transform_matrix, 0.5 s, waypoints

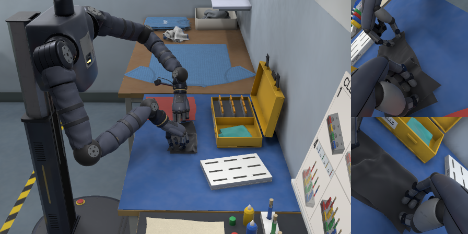R 460 -55 17, 0 0 -100, 98 19 0, 14, tips 17 32 125, 24 61 125, 6 61 125, -10 40 66, -21 39 60. L 448 129 15, 0 -1 -100, -7 100 -1, 12, tips 15 -34 124, 23 -62 125, 6 -61 125, -10 -40 66, -21 -39 59. Base. Camera 583 -1496 946, -8 87 -48, 100 8 -1
right matrix: -0.190 0.982 0.004 0.460 0.982 0.190 0.003 -0.055 0.003 0.005 -1.000 0.017; gripper: 0.014; thumb: 0.017 0.032 0.125; index: 0.024 0.061 0.125; middle: 0.006 0.061 0.125; ring: -0.010 0.040 0.066; little: -0.021 0.039 0.060
left matrix: -0.997 -0.073 0.000 0.448 -0.073 0.997 -0.013 0.129 0.001 -0.013 -1.000 0.015; gripper: 0.012; thumb: 0.015 -0.034 0.124; index: 0.023 -0.062 0.125; middle: 0.006 -0.061 0.125; ring: -0.010 -0.040 0.066; little: -0.021 -0.039 0.059
base: 0.000 0.000 0.000

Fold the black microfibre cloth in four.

right matrix: -0.190 0.982 0.004 0.465 0.982 0.190 -0.001 -0.067 -0.002 0.004 -1.000 0.013; gripper: 0.015; thumb: 0.012 0.031 0.125; index: 0.024 0.061 0.126; middle: 0.006 0.061 0.126
left matrix: -0.997 -0.074 -0.001 0.451 -0.074 0.997 -0.008 0.141 0.002 -0.008 -1.000 0.013; gripper: 0.000; thumb: 0.016 -0.042 0.122; index: 0.023 -0.058 0.124; middle: 0.006 -0.056 0.123; ring: -0.010 -0.040 0.063; little: -0.021 -0.039 0.056
